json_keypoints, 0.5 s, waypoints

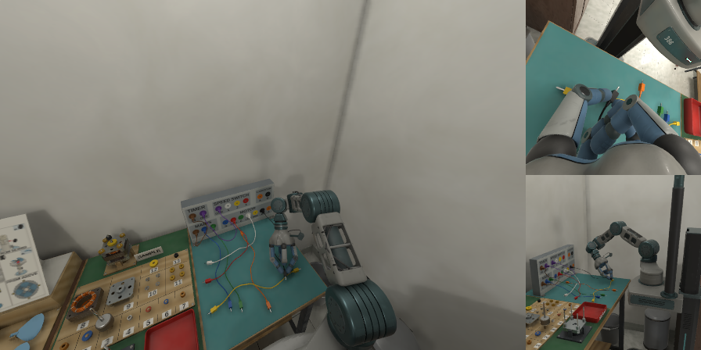R 376 -128 55, -65 25 -72, 35 93 0, 7, tips 0 -17 158, -23 0 94, 0 9 157, 17 0 122. Base. Camera 22 126 761, 79 -35 -51, -41 -91 0
{"arm": {"points": [453.9, -157.4, 141.6, 371.7, -140.4, 54.8, 381.1, -115.4, 54.9], "thumb": [0.0, -17.0, 157.7], "index": [-22.8, 0.0, 93.8], "middle": [0.0, 8.7, 157.2], "ring": [17.2, 0.0, 122.1]}, "base": [0.0, 0.0, 0.000]}

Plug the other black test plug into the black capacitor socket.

{"arm": {"points": [483.2, -221.5, 186.3, 426.7, -157.9, 101.1, 443.2, -146.5, 101.1], "thumb": [0.0, -7.0, 152.8], "index": [-23.7, 0.0, 98.5], "middle": [0.0, -5.4, 149.3], "ring": [24.2, 0.0, 108.2]}}
